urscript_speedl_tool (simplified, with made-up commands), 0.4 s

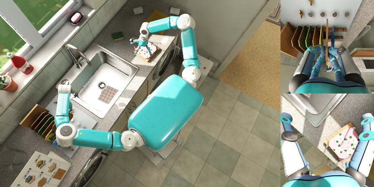R -29 1281 857, -17 97 -14, 55 21 81, 126, tips 0 -93 109, 92 0 111, 0 91 111, -93 0 110. L -531 1209 324, -28 87 -41, 93 36 13, 5, tips 0 8 122, 10 0 122, 0 -10 122, -8 0 123. Base. Camera 1438, -2 93 35, 100 3 0

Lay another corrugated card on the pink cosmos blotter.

right: speedl(in_tool([-0.040, -0.255, -0.024, 0.53, 0.15, -0.23]), a=5)
right: rq_move(0)
right: set_thumb([0.000, 0.000, 0.000])
right: set_index([0.000, 0.000, 0.000])
right: set_middle([0.000, 0.000, 0.000])
right: set_ring([0.000, 0.000, 0.000])
left: speedl(in_tool([0.074, 0.144, -0.203, -0.51, -0.03, -0.42]), a=5)
left: rq_move(255)
left: set_thumb([0.000, 0.000, 0.000])
left: set_index([0.000, 0.000, 0.000])
left: set_middle([0.000, 0.000, 0.000])
left: set_ring([0.000, 0.000, 0.000])
set_base([0.000, 0.000, 0.000])
